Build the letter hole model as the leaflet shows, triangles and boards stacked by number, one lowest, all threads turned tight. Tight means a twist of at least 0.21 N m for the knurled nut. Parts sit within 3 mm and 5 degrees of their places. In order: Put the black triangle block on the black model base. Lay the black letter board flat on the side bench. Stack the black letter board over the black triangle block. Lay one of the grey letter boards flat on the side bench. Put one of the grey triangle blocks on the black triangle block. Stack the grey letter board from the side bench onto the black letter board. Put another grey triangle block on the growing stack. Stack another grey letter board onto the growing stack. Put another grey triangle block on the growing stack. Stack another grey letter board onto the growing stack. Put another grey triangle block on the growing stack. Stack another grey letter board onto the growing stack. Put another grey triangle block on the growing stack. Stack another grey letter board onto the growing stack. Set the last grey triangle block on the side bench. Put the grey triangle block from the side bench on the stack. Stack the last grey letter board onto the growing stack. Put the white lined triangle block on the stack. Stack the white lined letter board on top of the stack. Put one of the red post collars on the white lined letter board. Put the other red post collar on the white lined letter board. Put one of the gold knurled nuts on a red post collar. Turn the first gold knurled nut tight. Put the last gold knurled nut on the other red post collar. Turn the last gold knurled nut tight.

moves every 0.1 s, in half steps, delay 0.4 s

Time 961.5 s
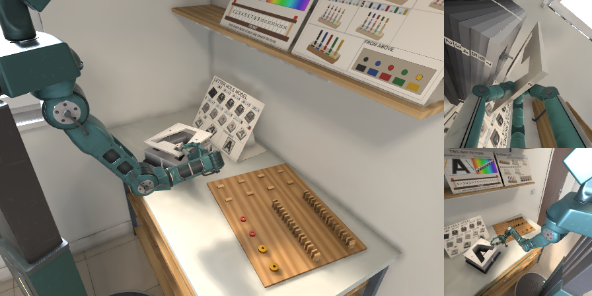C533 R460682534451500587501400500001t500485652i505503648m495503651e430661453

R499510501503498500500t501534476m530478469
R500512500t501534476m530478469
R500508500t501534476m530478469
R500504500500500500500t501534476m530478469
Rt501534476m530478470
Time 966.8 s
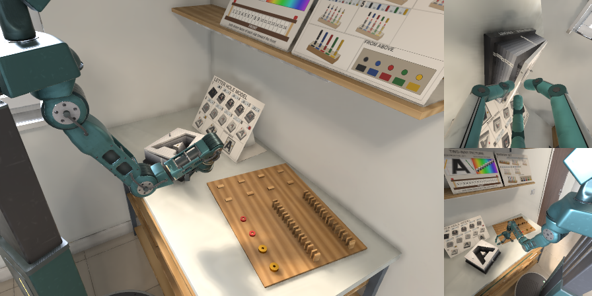C533 R464685519454542578479409536023t500484652i518511652m482511652e430661452

R517480536495478491500t500505500
R513480537493476493500t500505500i496498500m504498500
R510478537495476491500t500505500i496498500m504498500
R509480536495478491500t500505500i496498500m504498500
R502482534495478494500t500505500i496498500m504498500
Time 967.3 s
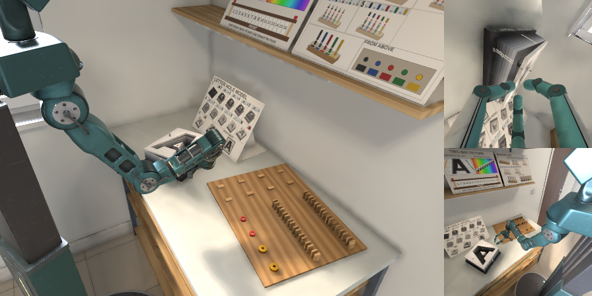C533 R466683522451544575474410536019t500486653i517510652m483510652e433658455

R498484532493478496500t500503500i496497500m504498500
R495486532492478497500i496497500m504498500
R492486532493478496500i495497500m504498500
R489498532494480497500i495497500m505497500
R486510529494482497500i494497499m505497499
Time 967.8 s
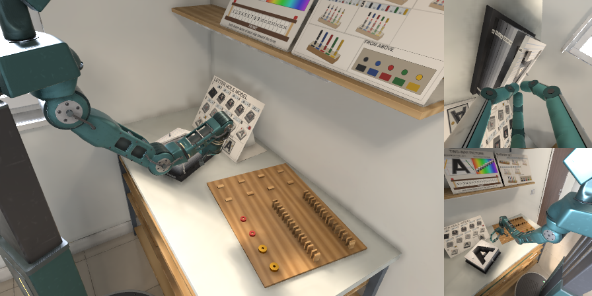C533 R468678532438552559460414533004t500495653i511506653m489507652e444646469

R490520518496488498500t500503498i496498497m503498498
R497524506t500505498i493496496m506497497
R500518500t500505498i493496496m506497497
Rt500505498
Rt500505497
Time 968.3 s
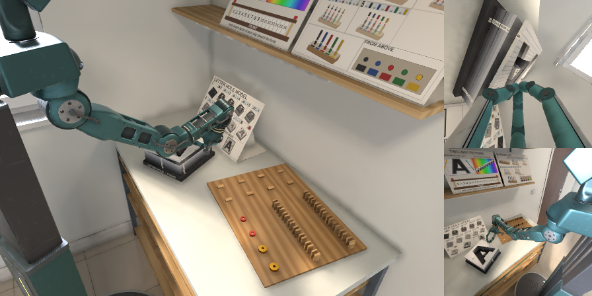C533 R465678540430557543452418529000t500494654i508505654m492505654e446637479

hold
Rt500504497i494496496m505497497
R500506500
R500512500
R500514500
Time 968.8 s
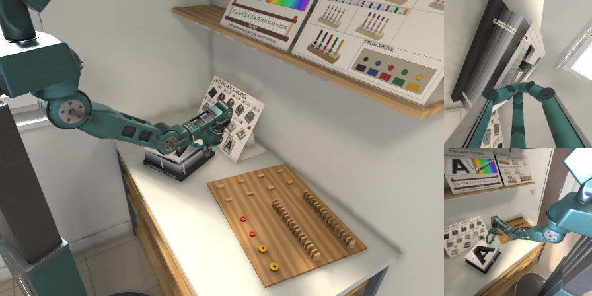C533 R464681540429557542451418529000t500494653i508504654m492505653e446637478

R501512501t500504498i495497497
R500514500
R500514500m504498497
R500514500
R500514500
R500514500
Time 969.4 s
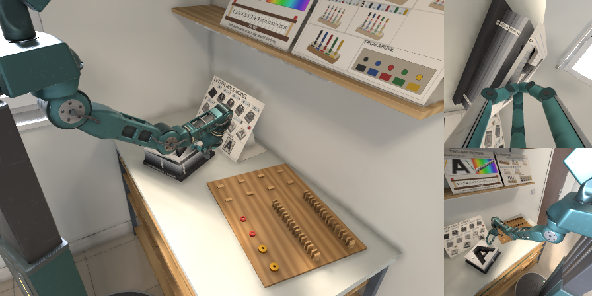C533 R464683540429557542451418529000t500494653i507504653m492504653e446637478

R500514500t500503498i495497497
hold
hold
hold
R500486500t500501499i498499498m502499499
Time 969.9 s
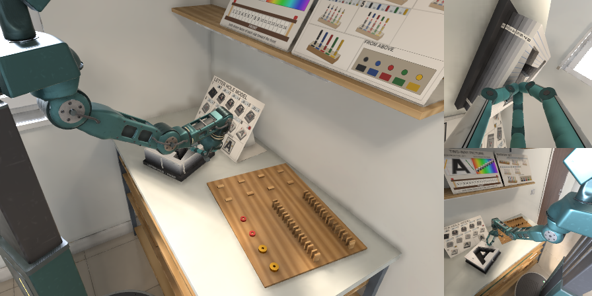C533 R464687540429557542451418529000t500494653i508504653m492505652e446637478

R501470499t500492500i505503500m496503500
R507462487t500483500i513507500m488507500
R512460475t500481500i515509500m486508500
R517460468t500488500i511506500
R516462471m495503500
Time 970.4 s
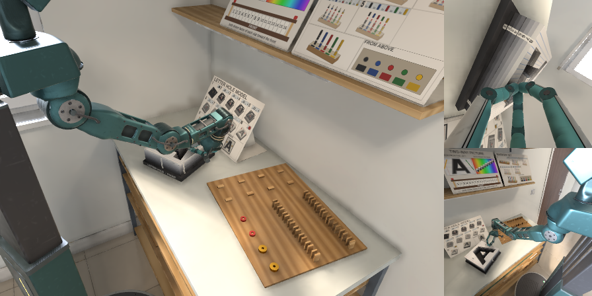C533 R465687540429557542451418529000t500493652i508504653m492505652e446637478

R510476482
Rt500501500
Ri499500500
hold
hold
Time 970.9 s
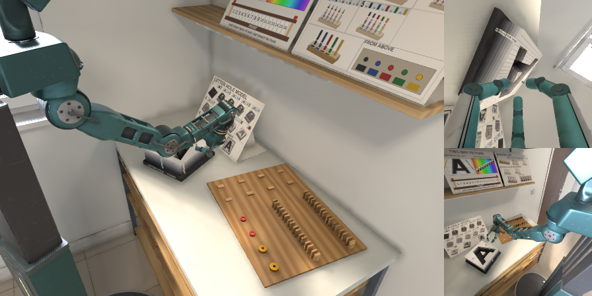C533 R468677534430557542451418529034t500474652i522513652m478512652e448638475

Rt500492503i507504503m493504503
Rt500473506i523514506m476514506
Rt500453503i540523503m460523503
Rt500453497i542525497m457525497
Rt500469495i530517494
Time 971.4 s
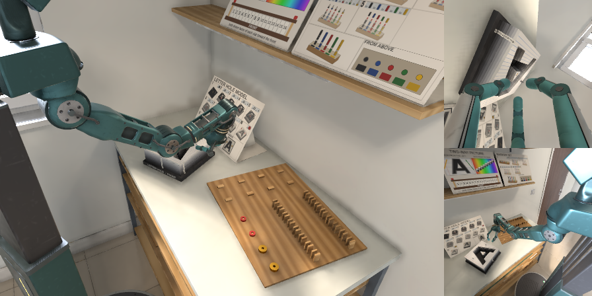C533 R468676534429557542451418529034t500475652i522513652m478513652e448638475

Rt500483495
Rt500493498
hold
Rt500501500
R503500497t500507500i498499500m502499500
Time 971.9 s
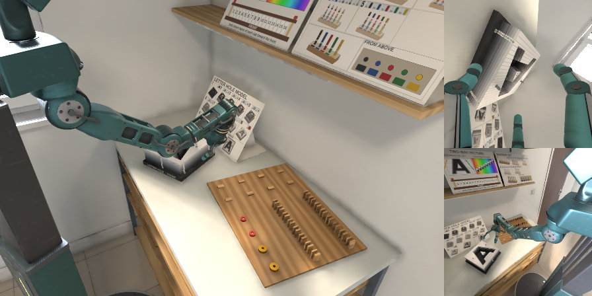C533 R468676534429557542451418529145t500419654i569540654m430540654e448638475

R513506485499500496500t500514500i493496500m507496500
R529516467499500490500t500512500i490494500m510494500
R544524445496502484500t500509500i490494500m509495500
R556530428494502479500t500505500i491495500m509495500
R560532421492502477500t500504500i491495500m509495500
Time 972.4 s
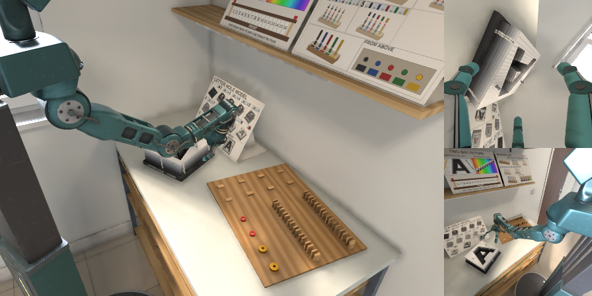C533 R470676532430558542450418530142t500422653i570540653m431540653e449638475

R560532418492502477500t500505500i490494500m509495500
R558530415489502477500t500506500i491495500m509495500
R556528414489502477500t500507500i490494500m509495500
R555526412488502476500t500508500i490494500m509495500
R552524412488502476500t500508500i490494500m510494500
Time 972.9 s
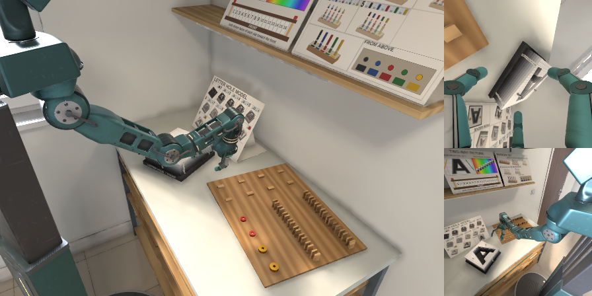C533 R483684516441570540438429534114t500433653i556532653m444532653e450642468

R549522412487504477500t500508500i490494495m510494497
R549522409485504476500t500508500i490494490m510494493
R548520408482502475500t500508500i490494486m510494488
R545518408482502475500t500511495i490494488m510494486
R541516406481502477500t500512490i490495493m509495490
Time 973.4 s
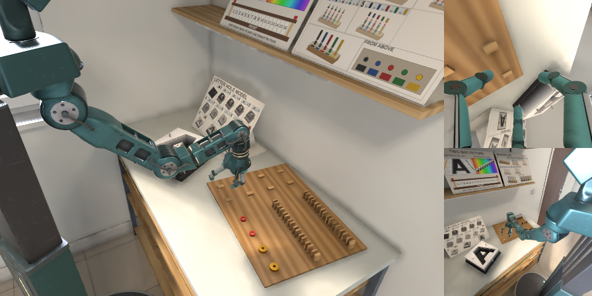C533 R500692490461586533425449542081t500446653i539523652m460523652e449647456

R538514404481502477500t500511487i497498497m508495495
R535512403479500478500t500512489i497498499m503499499
R533510403479500478500t500510493i498499500m503498500
R528508413479500481500t500508497
R521504426482500484500t500501502i497498499m503498499
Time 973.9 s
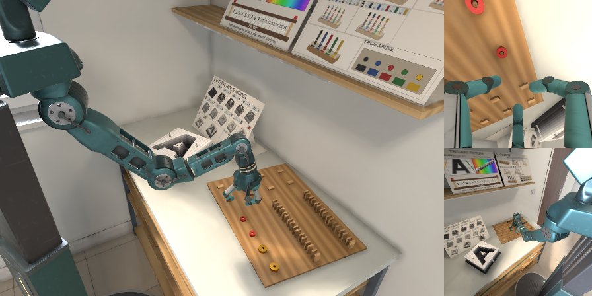C533 R512696467479596520418472550049t500461646i525514637m474515637e447651449

R514502445486500488500t500503500i488493493m512493493
R510502461489500491500t500497499i499500500m500500501
R505500479t500503498i502501501m498501501
Rt500502499i506503503m494503503
hold
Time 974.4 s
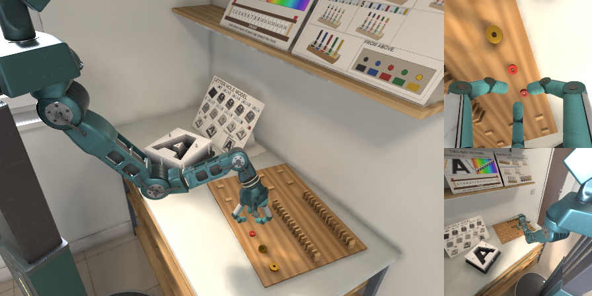C533 R521699443497600503415496552032t500472638i519511635m481511635e443655442

hold
hold
hold
R501518501
R503536500499500499500
R503542500
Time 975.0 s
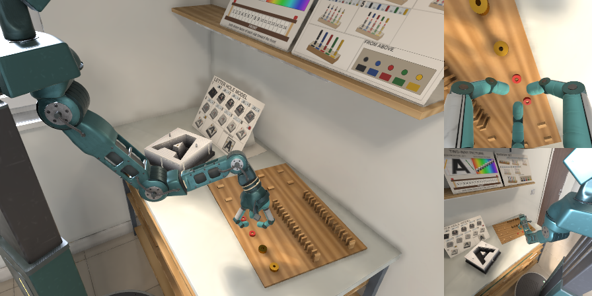C533 R521699440499600500415499552033t500475636i522512636m478512636e443655441

R504540502
R503538503501500499500
R500534500
R499530499
R500524500
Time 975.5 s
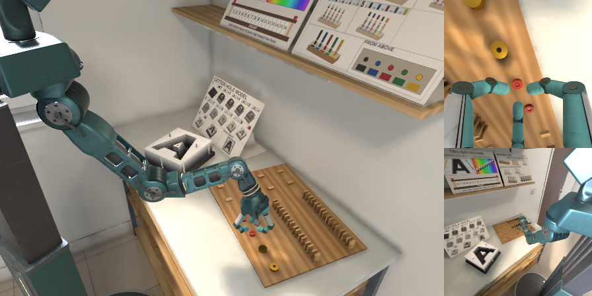C533 R522706440500600499415500552034t500475636i522512636m478512636e442656441

R500512500
Rt500499501i500500501
hold
Rm499500501
hold
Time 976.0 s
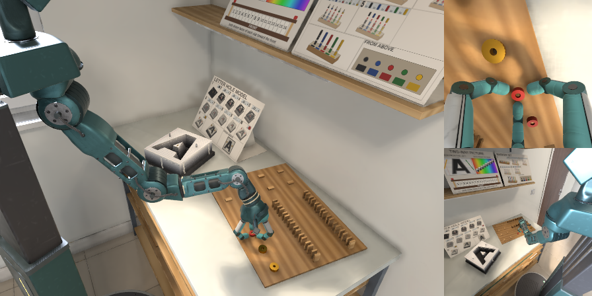C533 R522713440500600500415500552033t500475636i522513636m478512636e442656441

Rt500502501i498499501m502499501
Rt500505501i496498501m504498501
R499506501t500505500
Rt500504500i496497500m504497500
Rt500503500i496497500m505497500
Rt500503500i496498500
Rt500503500i496498500m504498500
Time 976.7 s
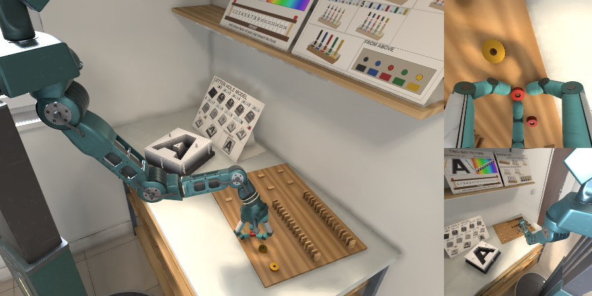C533 R522713440501600500415501552029t500478637i520511637m480511637e442656441

Rt500504500i496498500m504497500
Rt500500499i498499499m502499499
Rt500502497i495497496m505497496
Rt500505496i492495494m508495494
hold
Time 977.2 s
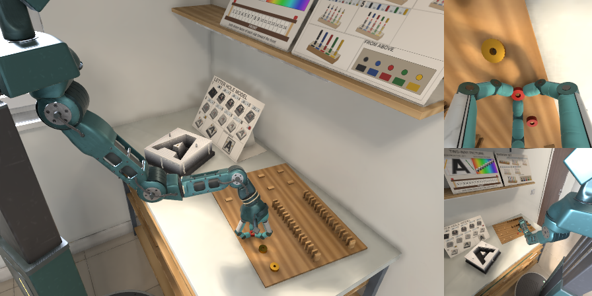C533 R522713440501600500415501552020t500482637i516509637m484509637e442656441

Ri493496496
hold
Rt500504498
hold
hold
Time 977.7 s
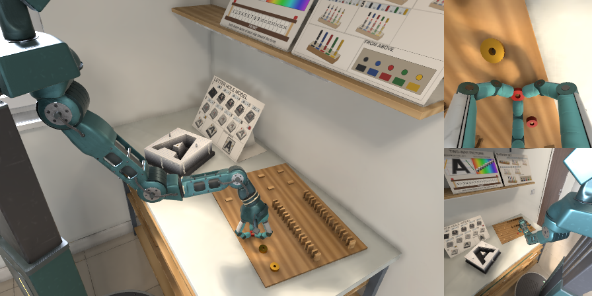C533 R522713440501600500415500552017t500483635i515508635m486508635e441656441

R499494499
R499480499
R500458500
R500444500
R500458500
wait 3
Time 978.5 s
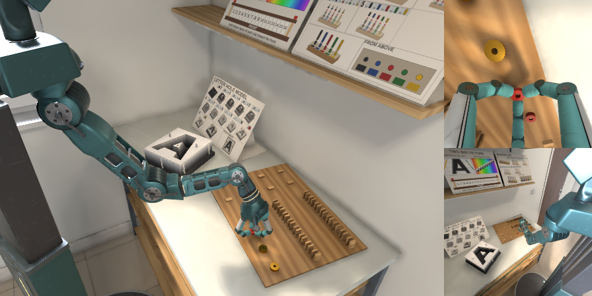C533 R522709440500600500415500552017t500483635i515508635m486508635e441656441

R494498528500496503500
R484496559498488507500
R473494591497480511500
R464492614497476514500
R458490625497474514500
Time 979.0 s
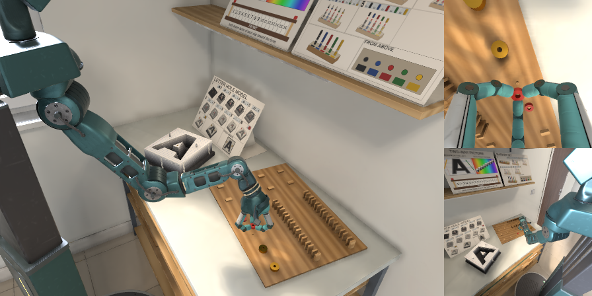C533 R522704440500600500415500552017t500483635i515508635m486508635e442656441

R454488623497472514500
R451484620497472511500
R448480620498472510500
R444480619498470507500
R443478617498470507500
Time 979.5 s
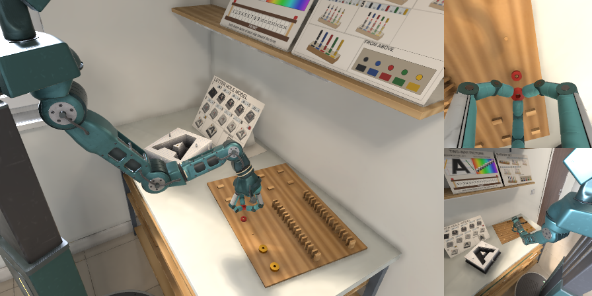C533 R513702468490599496406492534017t500483635i515508635m486508635e441654454

R440476614500472506500
R439474613500472503500
R434472611501472501500
R430470610503472500500
R429468608504472499500
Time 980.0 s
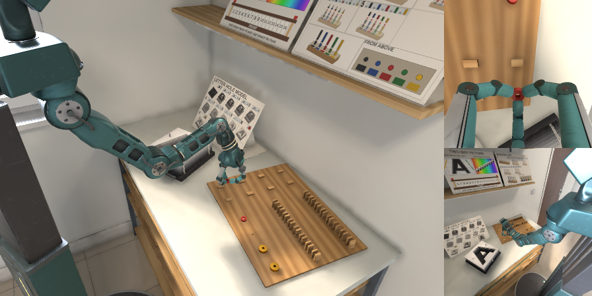C533 R497696499484598489401485508017t500483635i515508635m486508635e437651469

R429470605506472497500
R426470603507470496500
R422472598507472496500
R418472597507472496500
R415476594510472496500
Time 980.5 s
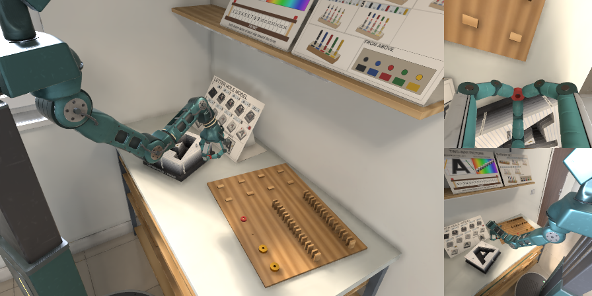C533 R479688529488598487403486481017t500483635i515508635m486508635e429646484

R410480591511472495500
R407482588511472495500
R416482574510476496500
R427484560509480497500
R443488545509484497500
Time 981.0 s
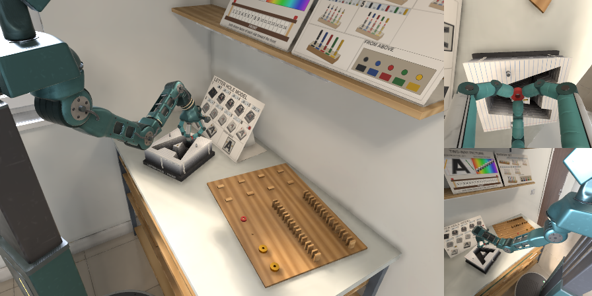C533 R457681555495600492411492455017t500483635i515508635m486508635e418642495

R461492531507488499500
R481496515
R493498504
hold
R501500499
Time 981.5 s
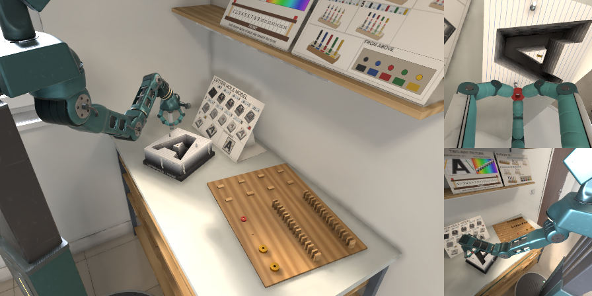C533 R438678571500600498421499439017t500483635i515508635m486508635e410639500

hold
hold
R500518500
R500536500500500497500
R500546500502500496500
R499544499i494495496m506495496
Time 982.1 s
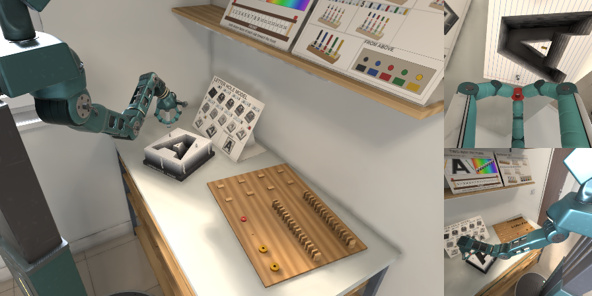C533 R435677573500600500422500437017t500483635i515508635m486508635e408639500

R499536499501500499500i494495496m506495496
R500528500i494495496m506495496
R501518501i494495496m506495496
R500512500i494495496m506495496
R500510500i494495496m506495496
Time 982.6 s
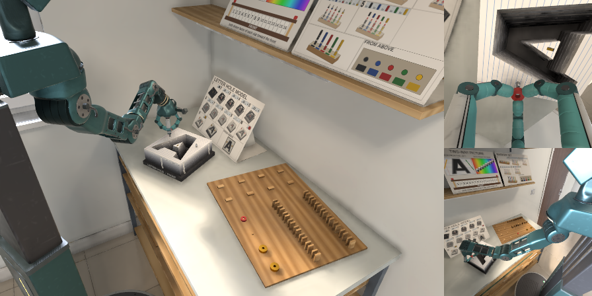C533 R435687573502600501422502437017t500483635i515508635m486508635e407641498

R500510500i494495496m506495496
R501506499i494495496m506495496
Ri494495496m506495496
R500500500i494495496m506495496
Ri494495496m506495496
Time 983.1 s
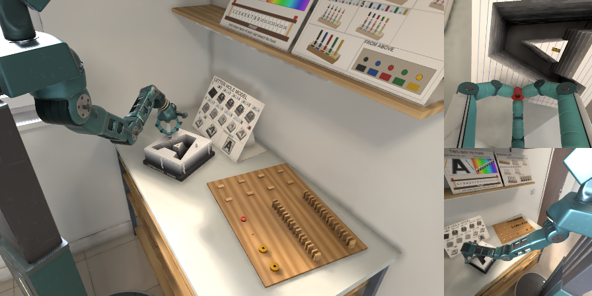C533 R435691573502600501422502437017t500483635i515508635m486508635e407642497

Ri494495496m506495496
R500504500i494495496m506494496
R500510500i494495496m506494496
R500512500i494495496m506494496
R500510500i494494496m506494495
R500506500i494494496m506494495
Ri494494496m506494496
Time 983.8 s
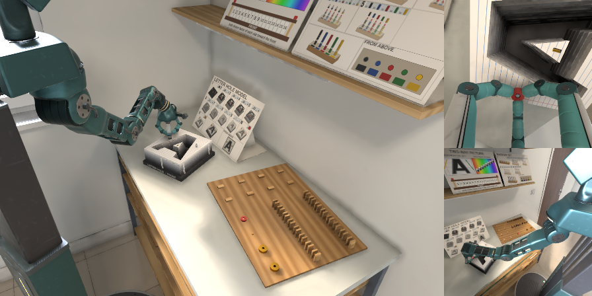C533 R435692573502600501422502437017t500483635i515508635m486508635e407642497

Ri494494496m506495496
Ri494494496m506494496
Rt500503499i495496497m505496497
Rt500501499i498498499m502498499
Rt500499500i501500500m499500500
Rt500499500i501501500m499501500
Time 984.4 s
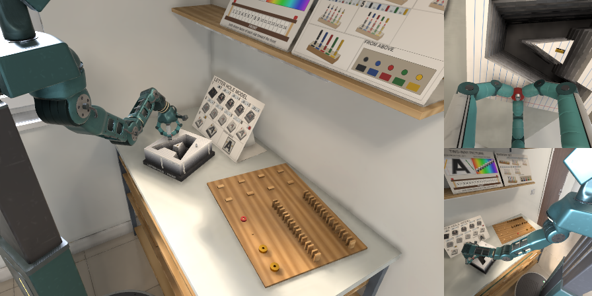C533 R435694573502600501422502437017t500483635i515508635m486508635e407642497

Rt500498500i502501500m498501500
Rt500498499i502501500m498501500
Rt500495500i505503501m495503501
Rt500495500i506503501m493504501
Rt500497501i506504502m493504502
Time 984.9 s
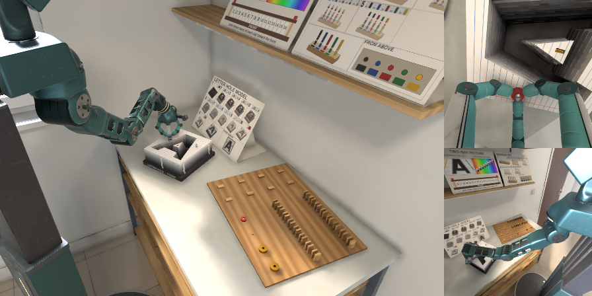C533 R435694573502600501422502437020t500481636i516509635m485509635e407642497

Ri505503502m494504502
Ri504502502m495503502
Rm496502502
R500502500m497502502
R500494500
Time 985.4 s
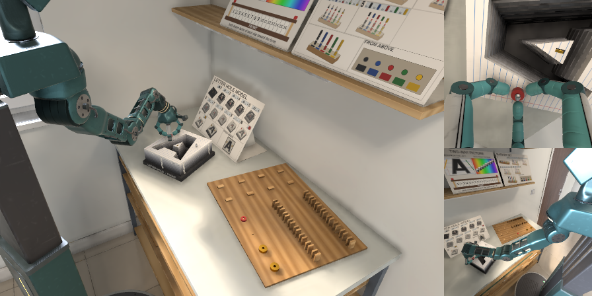C533 R435694573502600501422502437031t500476636i521512635m480512635e407642497

R500484500i502501502m498501502
R500468500i500500501m501500501
R500456500i498499499m503498499
R500454500m503498499
R500458500i498499499
R500474500
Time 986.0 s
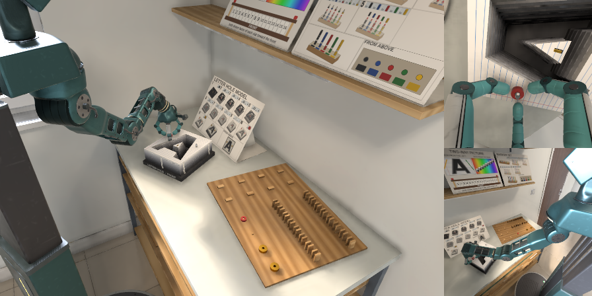C533 R435692573502600501422502437037t500476636i524514637m476514637e407642497

hold
hold
R522500485497504500500t500499500i501500500m499500500
R546502465496510501500
R572504443494516503500
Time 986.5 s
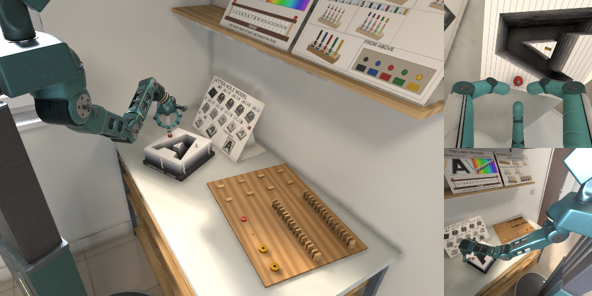C533 R435682573502600501422502437033t500476636i521512636m479512637e407641499

R590504426493522504500
R596502418493524504500
R595504414493524504500
R586508411494524505500
R582514406494526505500
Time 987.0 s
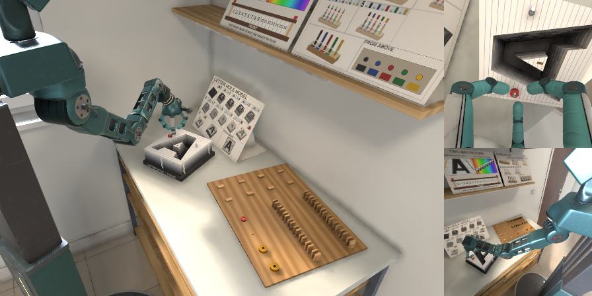C533 R447683564501600498417499444034t500475636i522513636m478513637e414643494

R578518402496526504500
R574522400496526504500
R569526399496526504500
R570526396497526503500
R567524396499526501500
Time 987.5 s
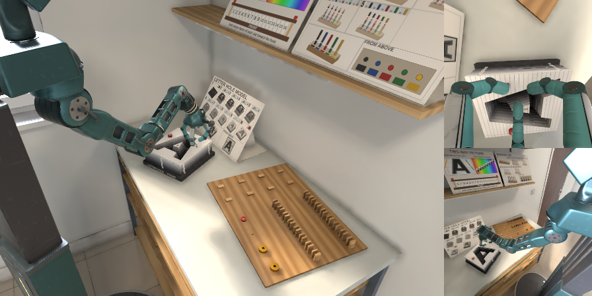C533 R469684543495600493407493463034t500475636i522513636m478513637e424647486

R564524393500528500500
R563520391500528497500
R560520389500528497500
R557518388500528494500
R554516388502528493500
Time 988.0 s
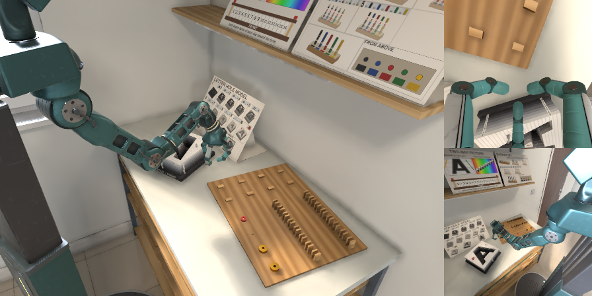C533 R488691515490599493401489487034t500475636i522513636m478513637e432652473

R551514386502530490500
R544514387502528490500
R538510398500524492500
R531506413502522493500
R523504434502516493500
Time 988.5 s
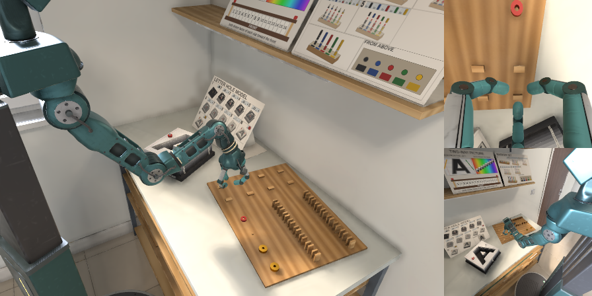C533 R504696486492600497401492513034t500475636i522513636m478513637e437656459

R514504454500512494500
R508502476
R502500493
hold
hold
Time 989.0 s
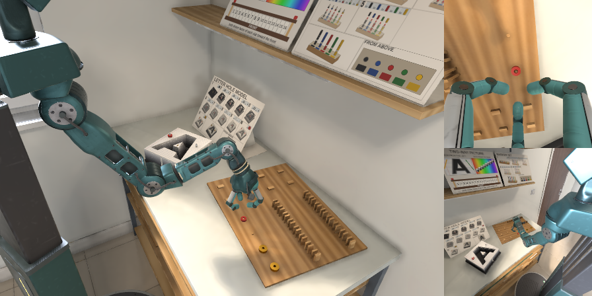C533 R514699461498600500406498534034t500475636i522513636m478513637e438658448

R500516500
R500534500499500499500
R500542500
R501540501
R500538500
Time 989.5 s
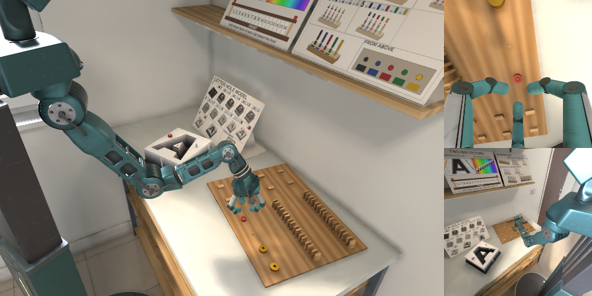C533 R515699458500600500407500537034t500475636i522513636m478513637e438658447

R500534500
R500530500
R500522500
R500512500
hold
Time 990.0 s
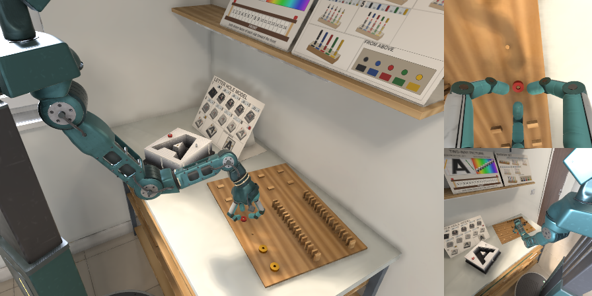C533 R516710458500600499407500537034t500475636i522513636m478513637e436659447

hold
hold
Rt500505500i496498500m504498500
hold
hold
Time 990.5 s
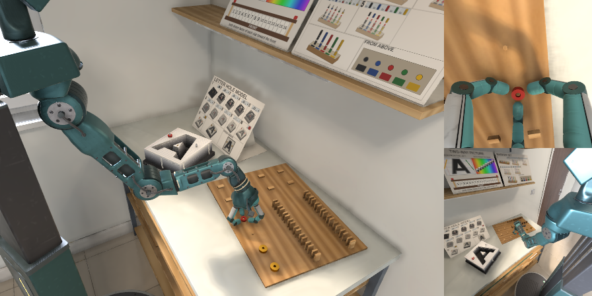C533 R516713458500600500407501537034t500475636i522513636m478513636e436659446

Rt500503500i496498500m504498500
Rt500503500i496498500m504498500
hold
Rt500503500i496498500m504498500
Rt500503501i496498501m504498501
Rt500499500i500500501m500500501
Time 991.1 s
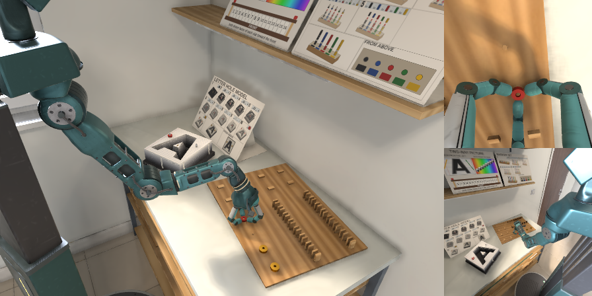C533 R516713458500600500407501537024t500480636i518510636m482510636e436659446

Rt500501499i497498498m503498498
Rt500504496i494497495m506497495
Rt500506496i492495494m508495494
Rm507496495
Ri493496496
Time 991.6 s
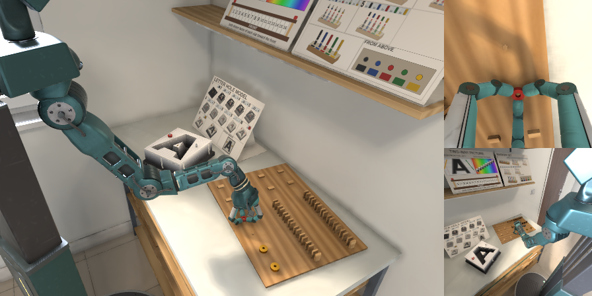C533 R516713458501600500407501537019t500482637i515509637m485509637e436659446

hold
hold
R500492500
R500480500
R500458500
R500444500
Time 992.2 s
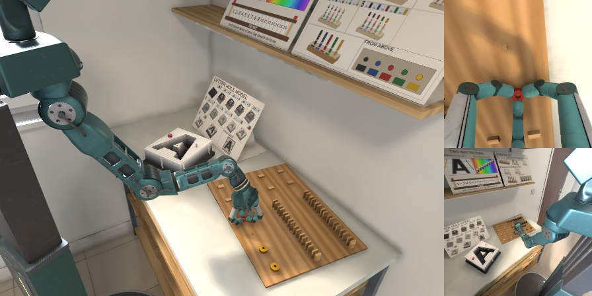C533 R516713458500600499407500537017t500483635i514508635m486508635e436659446

R500458500
hold
hold
hold
hold
